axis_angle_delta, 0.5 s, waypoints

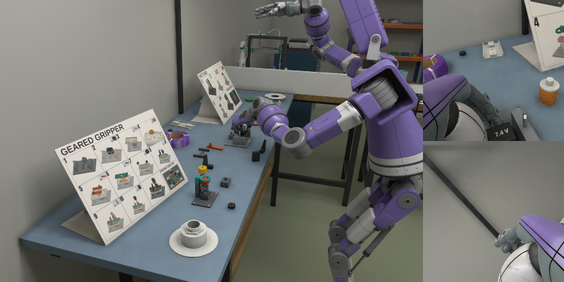R 530 -201 577, 75 61 -25, 64 -77 1, 96, tips 15 -12 123, 21 106 124, 4 106 125, -13 107 122. L 573 -61 45, 1 -42 -91, -100 1 -1, 19, tips 15 -28 125, 24 -62 125, 6 -62 126, -10 -43 55. Base. Camera 224 1459 657, 29 -87 -39, -95 -32 0

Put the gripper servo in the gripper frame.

right position: 0.0 0.0 0.0
left position: 0.1 0.0 -0.7; rotation: 0.37 0.93 0.07 0.4; gripper: 0.5; thumb: 0.2 -1.9 -0.6; index: -0.1 0.8 -0.3; middle: 0.0 1.0 -0.4; ring: 0.0 0.0 0.0
base: 0.0 0.0 0.0
